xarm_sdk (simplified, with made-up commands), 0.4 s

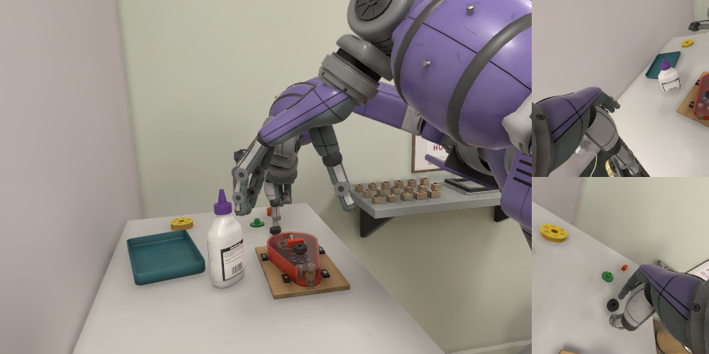R 488 -214 941, 0 0 -100, 2 -100 0, 20, tips 15 22 124, 15 71 126, 7 44 68, -10 40 62. L 464 222 1110, 0 0 -100, -98 20 0, 96, tips 15 12 123, 21 -106 124, 4 -106 125, -13 -107 122. Base. Camera 491 721 1261, 1 -97 -23, -100 0 -5
right.set_servo_cartesian([487.7, -213.8, 941.4, -179.7, -0.2, 0.9])
right.set_gripper_position(178)
right.move_thumb(14.8, 22.4, 124.5)
right.move_index(15.1, 71.1, 125.5)
right.move_middle(6.6, 44.0, 68.5)
right.move_ring(-9.9, 40.4, 61.6)
left.set_servo_cartesian([463.9, 221.9, 1109.9, 179.9, 0.1, -101.3])
left.set_gripper_position(850)
left.move_thumb(15.0, 12.0, 123.1)
left.move_index(21.1, -105.7, 124.2)
left.move_middle(4.0, -106.2, 125.3)
left.move_ring(-12.6, -106.9, 121.5)
base.move(0.0, 0.0, 0.0)

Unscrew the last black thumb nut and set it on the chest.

right.set_servo_cartesian([470.4, -124.0, 973.9, -179.9, -0.2, -13.6])
right.set_gripper_position(183)
right.move_thumb(14.9, 21.9, 124.5)
right.move_index(15.2, 71.2, 125.7)
right.move_middle(6.1, 43.0, 74.1)
right.move_ring(-9.9, 40.4, 65.6)
left.set_servo_cartesian([464.2, 222.8, 1109.4, 179.9, 0.0, -101.3])
base.move(-0.1, -0.1, 0.0)
